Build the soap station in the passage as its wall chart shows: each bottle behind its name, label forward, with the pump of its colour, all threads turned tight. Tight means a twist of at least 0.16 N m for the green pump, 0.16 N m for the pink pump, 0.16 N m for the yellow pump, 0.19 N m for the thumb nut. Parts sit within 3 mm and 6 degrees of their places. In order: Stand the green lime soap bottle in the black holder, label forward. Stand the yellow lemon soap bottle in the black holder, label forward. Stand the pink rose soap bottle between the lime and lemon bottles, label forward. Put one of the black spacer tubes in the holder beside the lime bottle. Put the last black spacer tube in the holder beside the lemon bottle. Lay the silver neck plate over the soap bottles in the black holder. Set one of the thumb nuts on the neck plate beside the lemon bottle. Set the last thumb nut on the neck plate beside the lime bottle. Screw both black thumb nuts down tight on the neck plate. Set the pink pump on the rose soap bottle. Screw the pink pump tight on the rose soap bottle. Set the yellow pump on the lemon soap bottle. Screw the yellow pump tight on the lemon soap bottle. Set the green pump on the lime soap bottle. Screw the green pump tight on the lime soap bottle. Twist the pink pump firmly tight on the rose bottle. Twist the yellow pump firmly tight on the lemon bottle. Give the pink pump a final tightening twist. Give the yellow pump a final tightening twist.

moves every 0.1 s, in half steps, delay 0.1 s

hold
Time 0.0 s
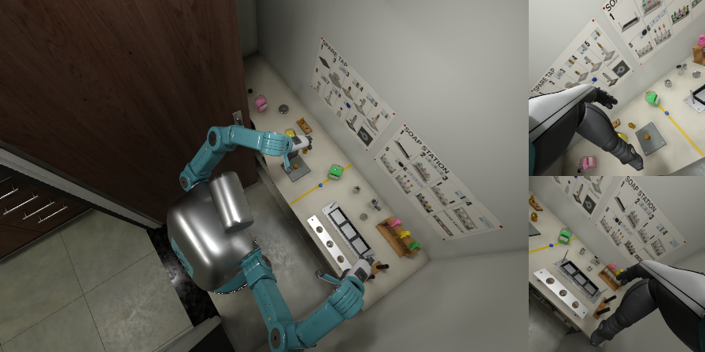C570 R566747255500600500580500560096t515488623i524605624m506606625e513751206 L527744358500600500420500440096t515512623i523394624m506394625e458739374

hold
Li501500500
Li502500500m501500500
Li502500500m502500500
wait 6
Ri501500500
Ri502500500m501500500
Rm502500500
Rm502500500
hold
Ri501500500
hold
hold
R500498500 L500498500
R498492499e501494498 L498492499e503496499
R496484499e500488496 L497484497e505492498
R497478497e500480496 L497478497e504488495
R499472497e497472497 L499472497e503482493
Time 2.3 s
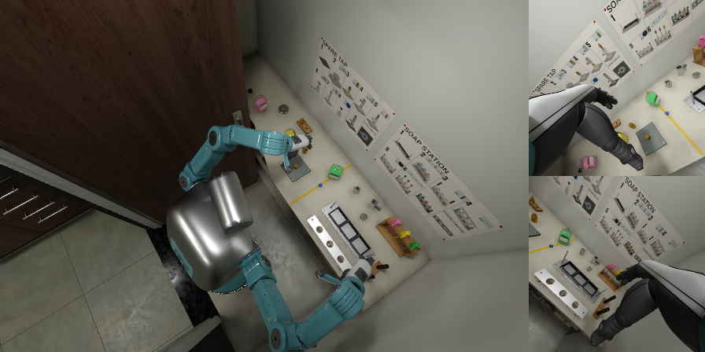C570 R566745255500600500580500560096t515488623i524605624m506606625e513750206 L527742358500600500420500440096t515512623i523394624m506394625e458738374

R500466500e495464496 L500466500e502474490
R498460499501500498500e493456495 L498458499501500498500e499468487
R499454497e493454497 L498452499e497464480
R500448500e493448502 L500450500e499462470
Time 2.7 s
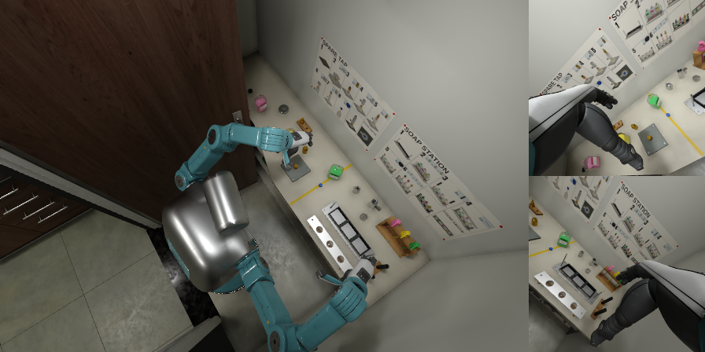C570 R566738254500600500580500560096t515488623i524605624m506606625e512742205 L527734358501600500420500440096t515512623i523394624m506394625e458733371

R500450500e492448504 L501450498e499462470
R500456500e494452500 L500456500e498464478
R500460500e495456496 L500460500e496464483
R500458500e494454498 L500458500e495462479
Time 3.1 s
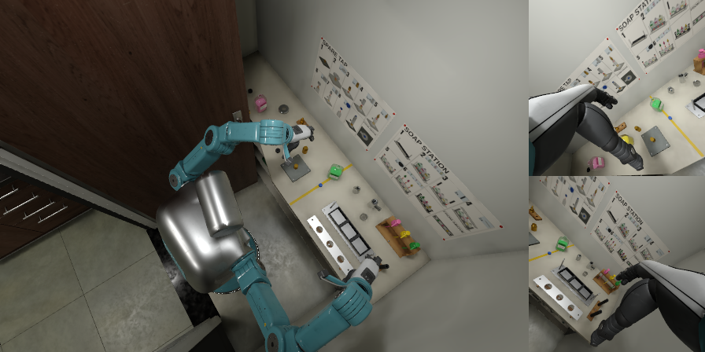C570 R565726254501600500580499560096t515488623i524605624m506606625e510728206 L526722358501600500420501440096t515512623i523394624m506394625e457722364

R500460500e493456495 L501460498e495462479
R500460500e493456495 L500460500e495462479
R500460500e494454498 L500458500e495462474
R500460500e494456498 L500458500e495462474
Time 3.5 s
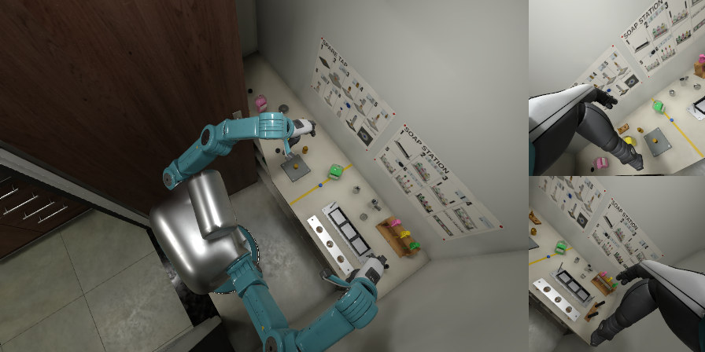C570 R565717254501600500580499560096t515488623i524605624m506606625e508718205 L526714358501600500420501440096t515512623i523394624m506394625e456714359

R500458500e494454500 L500458500e496462471
R500458500e494454500 L502460501e495462468
R500460500e494456498 L500460500e495460468
R500462500e495458496 L497458497e493460472
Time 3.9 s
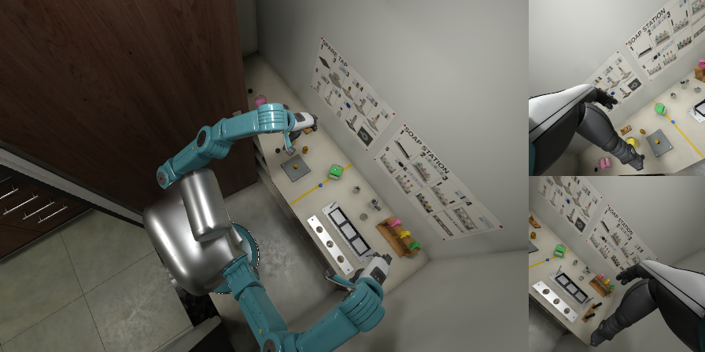C570 R565709254501600500580499560096t515488623i524605624m506606625e507711205 L526706358501600500420501440096t515512623i523394624m506394625e455708354

R500458500e496454499 L494450493503500499500e491456460
R502454501e496452500 L488444491503500497500e487450461
R502456501e495452502 L485442488503500497500e484452475
R499460502e494456498 L485444490503500497500e484452492
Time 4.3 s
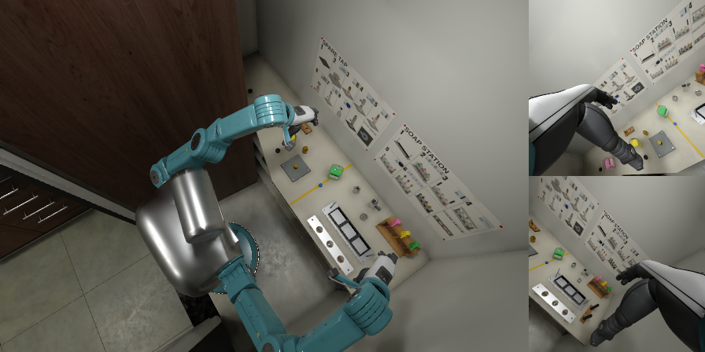C570 R566700254501600500580499560096t515488623i524605624m506606625e507701205 L525695356502600501420502440096t515512623i523394624m506394625e453698346

R500458500e496454500 L485442488503500497500e484450486
R500454500e495452502 L483438487501500496500e482450478
R500456500e496454500 L484440486501500496500e485450490
R502458501e497454501 L485442488e484452492
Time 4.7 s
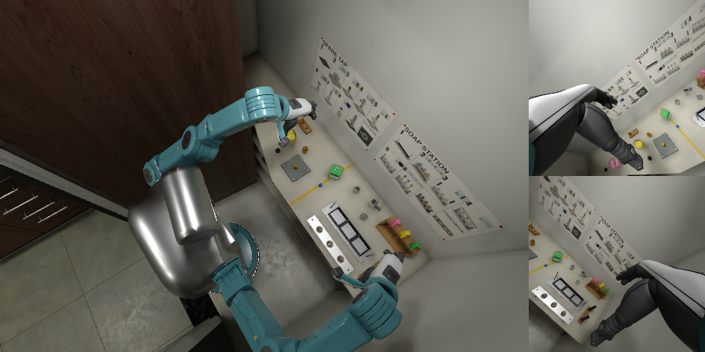C570 R566691254501600500580499560096t515488623i524605624m506606625e506690206 L521683354504600503420505440096t515512623i523394624m506394625e450687343

R502456501e497454501 L485442490503500499500e485450488
R502456501e497452501 L485442488503500497500e485450488
R500456500e497454503 L485442488e485452488
R500458500e497454501 L486444491501500498500e486452491
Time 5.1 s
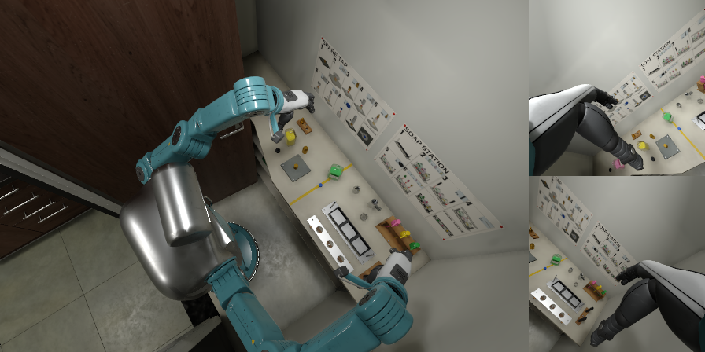C570 R566681254501600500580499560096t515488623i524605624m506606625e505680206 L518670351506600505420508440096t515512623i523394624m506394625e447677341

R502456501e497454501 L488444491501500498500e487450489
R502454501e499452504 L488442491503500497500e487450489
R500454500e499454504 L489442489e487452489
R499458502e499454502 L489446489e489452496
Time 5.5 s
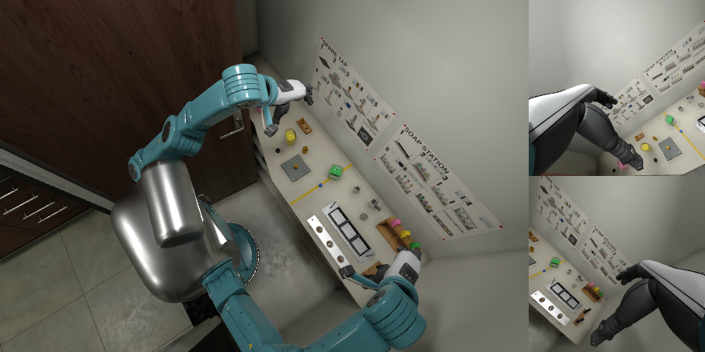C570 R566672254501600500580499560096t515488623i524605624m506606625e504670206 L515658349508599506420510440096t515512623i523394624m506394625e444666338

R502458501e499454502 L488448491501500498500e490452498
R502458501e499456504 L489448494e490454492
R500458500e499456502 L491448495501500498500e490454492
R500458500e499456502 L492450493e491454497
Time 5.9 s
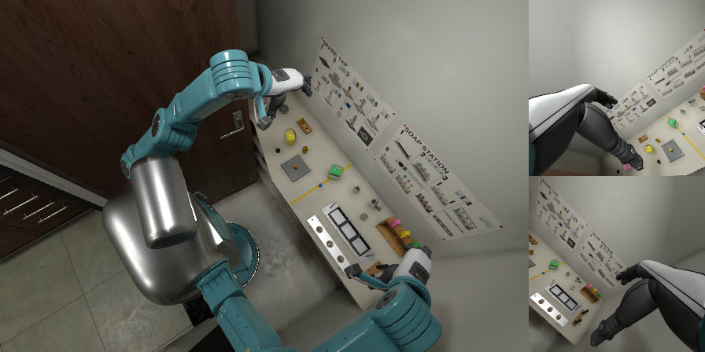C570 R566661255501600500580500560096t515488623i524605624m506606625e504658206 L513645348510599507420512441096t515512623i523394624m506394625e441653336

R502462501e502458501 L492454493503500499500e494454511
R501466503500500500500e501462498 L493460495e494458532
R501472503e502468494 L497468497e496464539
R502480501e503478497 L496476499e497474520
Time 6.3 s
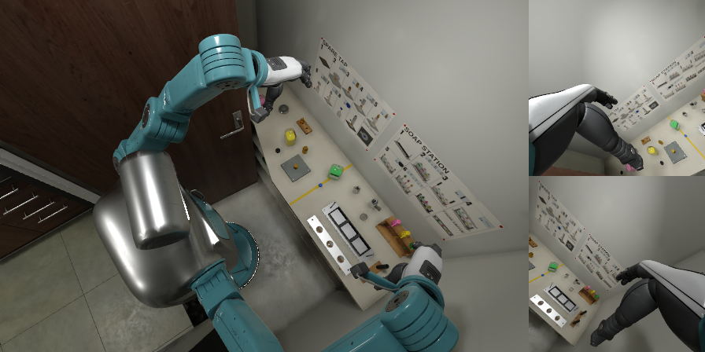C570 R566654255500600500580500560096t515488623i524605624m506606625e504651206 L511636346511599508421514441096t515512623i523394624m506394625e440646339

R500488500e502488501 L496484499e497484503
R501494498 L499492497
hold
R500498500
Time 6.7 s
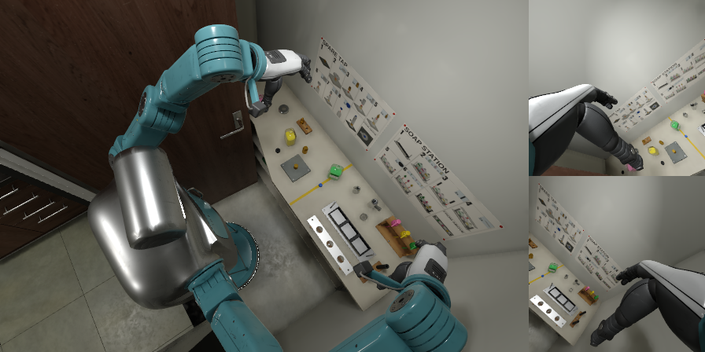C570 R567651255500600500580500560096t515488623i524605624m506606625e505648205 L511633346510599508421513441096t515512623i523394624m506394625e440642341

hold
hold
R494518515500496500500t500501500i500497501m500499500 L510522508t500499500i501503501m500501500
R493544530500490500500t500506501i500490501m500493500 L521552518500498500500t500494501i501510501m500507500e503514591
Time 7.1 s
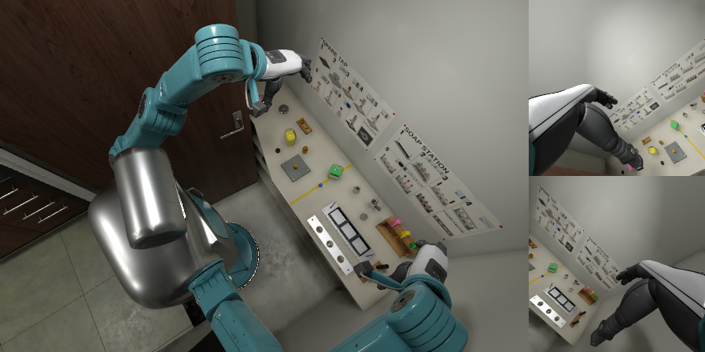C570 R567651255500600500580500560096t515488623i524605624m506606625e505648205 L511633346510599508421513441096t515512623i523394624m506394625e440642341

R491572546499484502500t500511501i500485501m500488500 L530584533t500489501i500515501m500512500e493518604
R489594558502480501500t500515501i500488500m500488500 L534606540497496503500t500485501i500512500m500512500e488522594
R487606559502480501500t500513500i500490500m500488500 L532618540497492503500t500487500i500511500m500512500e497532582
R487606557502480501500t500512500i500489500m500488500 L530618539497490503500t500488500i500511500m500512500e505542572
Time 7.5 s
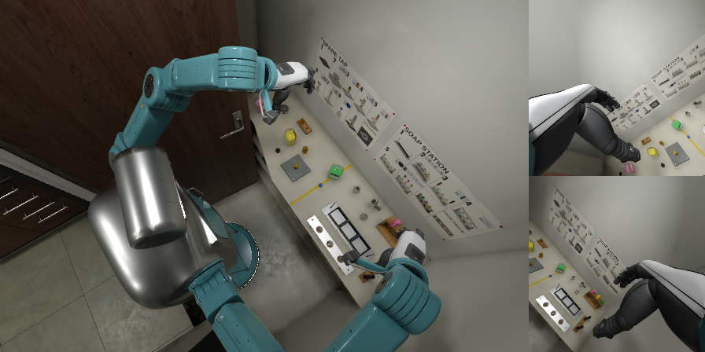C570 R564668266500600500572500570075t515501625i524590626m506594625e509657199 L517652353509599508422512438076t515499625i524410625m506406625e439648365

R487608557502478501500t500513500i500489500m500488500 L528618540497488501500t500489500i500505500m500512500e510548564
R487610557502478501500t500511500i500495500m500488500 L524618543497486501500t500494500i500504500m500505500e509550555
R487608557503480499500t500504500i500495500m500495500 L519620546497484501500t500496500i500503500m500505500e510550548
R487608557503480499500t500503500m500496500 L516618544497482501500i500502500m500502500e510550542
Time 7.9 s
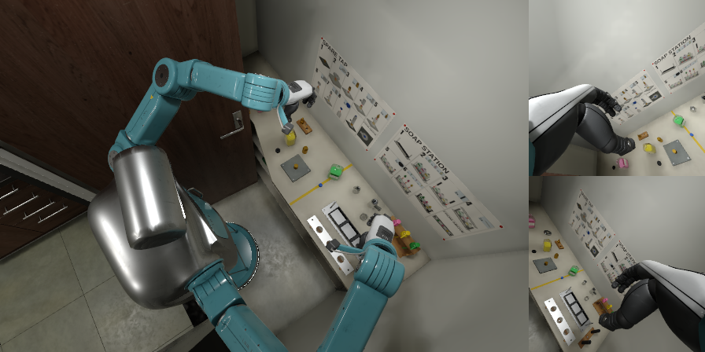C570 R562692278500600501560499580049t515515624i524579626m506579625e514664198 L523678362507599507429510431055t515488624i524418626m506418625e441658377

R485608556502480501500 L512618543497478501500t500490499i500506499m500506499e510550536
R487610557502480501500t500509499i499495499m500494499 L507620543497476501500t500499500i500501500m500501500e512552530
R487608557503480499500t500501500i500499500m500499500 L504620546496474500500e510554529
R487608557503480499500i500501500 L501618548497470501500e514562525
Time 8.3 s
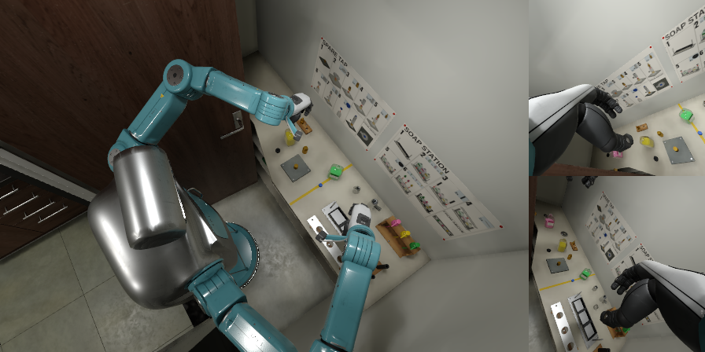C570 R559713289500600501549499587043t515518624i524576625m506576625e519667201 L525701370506600506439508421045t515482624i524422625m506422625e443667382

R488608555503480499500 L497618548497468501500
R490610556501480498500 L493620547497466501500
R490608556501482498500 L489618547497464501500
R489602552503482499500 L487618546497462501500
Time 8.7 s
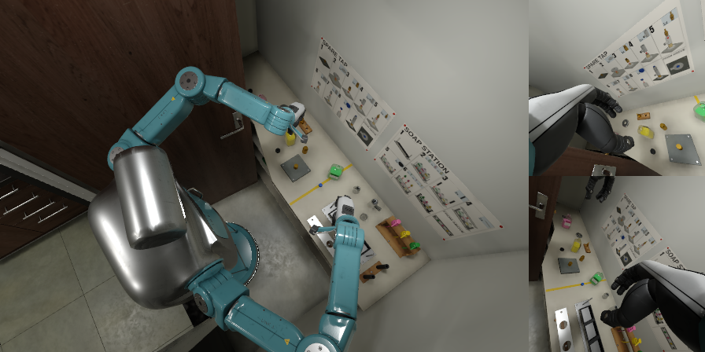C570 R556736301500600502536498593043t515518624i524576625m506576625e526669211 L525727380503600505459506409050t515485624i524421626m506421625e446680387

R492584540502486501500 L483618547497460501500e511560504
R496560528500490500500e517512530 L479616545500458500500e511558500
R499530515 L476614547500458500500e510562497
L475610544499458502500e509568493
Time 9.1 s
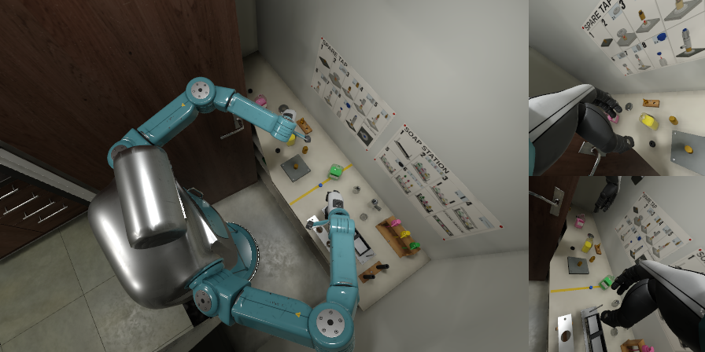C570 R554755310500600503525497597044t515518624i524576625m506576625e533673223 L521752390502600504488504401050t515486624i524421626m506421625e449694388

L479586535500466500500e510554491
L483560522500476500500e505534491
L491530512500488500500e504520495
R500500500 Le501504498
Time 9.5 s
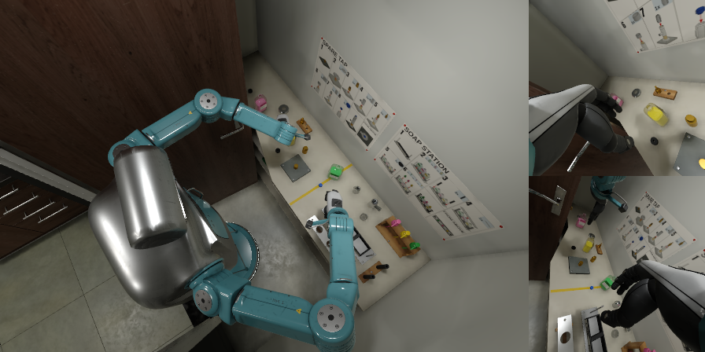C570 R554756310500600503525497597044t515518624i524576625m506576625e533674224 L516772398500600504513504401050t515486624i524421626m506421625e451705387

hold
hold
hold
hold
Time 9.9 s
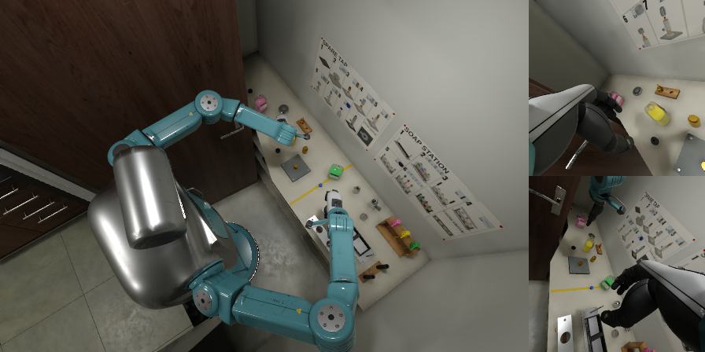C570 R554756310500600503525497597044t515518624i524576625m506576625e533673225 L516773398500600504515503401050t515486624i524421626m506421625e451706386

Re502514488
Re506530483
Re507540475
Re507544475
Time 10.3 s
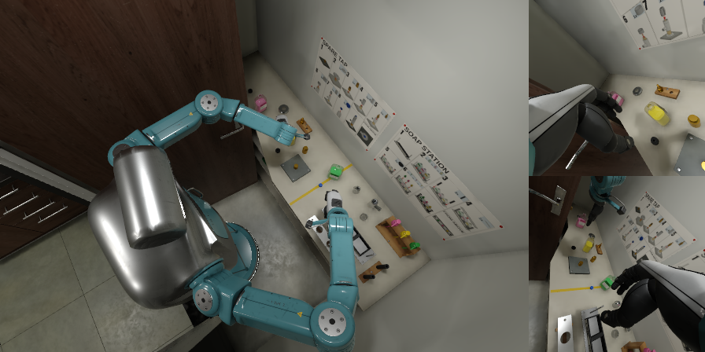C570 R554756311500600503525497597044t515518624i524576625m506576625e534677223 L516773398500600504514504401050t515486624i524421626m506421625e451706386

Re506544479
Re504540482
Re504536489
hold
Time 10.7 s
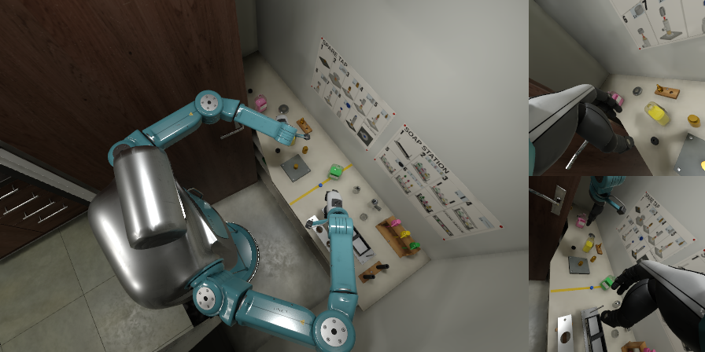C570 R554756311500600503525497597044t515518624i524576625m506576625e535686219 L516773398500600504514503401050t515486624i524421626m506421625e451706386

hold
hold
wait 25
B501500498
B504503491
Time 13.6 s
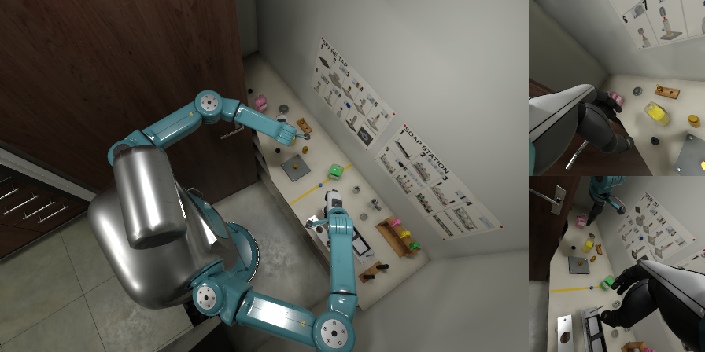C570 R554756310500600503525497597044t515518624i524576625m506576625e535688218 L516773398500600504514504401050t515486624i524421626m506421625e451706386

B510506479
B518510465
B524513453
B529515443
